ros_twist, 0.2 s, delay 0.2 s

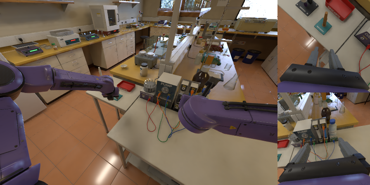R 500 -133 1113, 83 -23 -50, -26 -97 0, 94. L 609 314 935, 46 14 -88, 29 -96 0, 36. Base. Camera 133 20 1423, 75 18 -64, 24 -97 0

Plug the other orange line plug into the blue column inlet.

finished: true
